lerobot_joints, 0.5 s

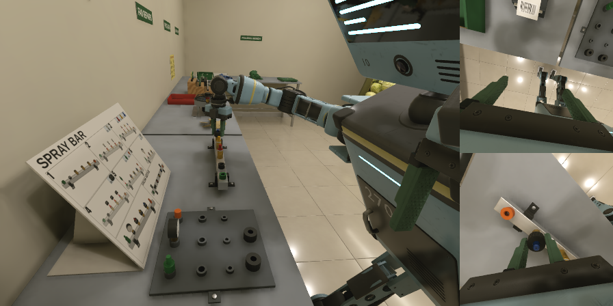R joints 120 79 -80 77 88 -101 125, 465 -612 952, 0 0 -100, -80 59 0, 33. L joints 153 56 -75 124 132 -112 79, 316 245 1147, 0 0 -100, 0 -100 0, 110. Torso joints 368. Base. Camera 521 351 1303, -11 -90 -42, -99 10 4
{"right_j1.pos": 120.3, "right_j2.pos": 78.8, "right_j3.pos": -79.5, "right_j4.pos": 77.2, "right_j5.pos": 87.6, "right_j6.pos": -100.8, "right_j7.pos": 124.6, "right_grip.pos": 30, "left_j1.pos": 153.4, "left_j2.pos": 56.0, "left_j3.pos": -75.1, "left_j4.pos": 123.6, "left_j5.pos": 132.4, "left_j6.pos": -112.4, "left_j7.pos": 79.0, "left_grip.pos": 100, "t1.pos": 367.7, "forward.pos": 0.0, "left.pos": 0.0, "turn_left.pos": 0.0}

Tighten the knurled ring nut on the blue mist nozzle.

{"right_j1.pos": 118.4, "right_j2.pos": 78.7, "right_j3.pos": -77.2, "right_j4.pos": 77.2, "right_j5.pos": 87.2, "right_j6.pos": -101.2, "right_j7.pos": 158.0, "right_grip.pos": 25, "left_j1.pos": 153.4, "left_j2.pos": 56.0, "left_j3.pos": -75.1, "left_j4.pos": 123.6, "left_j5.pos": 132.4, "left_j6.pos": -112.4, "left_j7.pos": 79.0, "left_grip.pos": 100, "t1.pos": 367.8, "forward.pos": -0.2, "left.pos": 0.0, "turn_left.pos": 0.0}
